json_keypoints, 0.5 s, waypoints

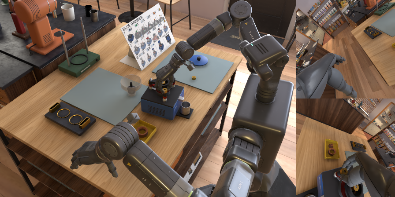R 453 -153 191, 0 0 -100, 66 75 0, 16, tips 14 31 124, 23 62 125, 6 64 125, -10 43 56, -22 42 51. L 396 487 409, 0 0 -100, -100 0 0, 96, tips 15 12 123, 21 -106 124, 4 -106 125, -13 -107 122, -28 -104 102. Base. Camera 27 858 1142, 34 -65 -68, -90 -44 -2
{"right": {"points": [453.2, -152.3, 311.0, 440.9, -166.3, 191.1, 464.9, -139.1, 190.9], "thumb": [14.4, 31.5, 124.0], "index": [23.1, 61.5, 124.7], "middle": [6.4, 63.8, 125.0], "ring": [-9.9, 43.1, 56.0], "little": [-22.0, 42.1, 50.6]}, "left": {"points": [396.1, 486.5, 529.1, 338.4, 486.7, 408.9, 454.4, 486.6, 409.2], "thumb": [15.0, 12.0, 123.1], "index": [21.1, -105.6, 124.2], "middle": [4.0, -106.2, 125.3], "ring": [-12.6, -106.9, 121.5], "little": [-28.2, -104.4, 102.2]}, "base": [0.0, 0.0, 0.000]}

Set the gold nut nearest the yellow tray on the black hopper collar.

{"right": {"points": [453.5, -152.5, 309.2, 442.9, -155.5, 189.2, 463.3, -150.0, 189.2], "thumb": [15.9, 47.5, 119.1], "index": [22.3, 56.5, 123.3], "middle": [6.0, 57.4, 122.7], "ring": [-10.0, 43.3, 55.9], "little": [-21.4, 41.7, 50.8]}, "left": {"points": [397.1, 487.2, 528.6, 339.3, 487.3, 408.5, 455.3, 487.3, 408.7]}, "base": [0.0, -0.1, 0.000]}
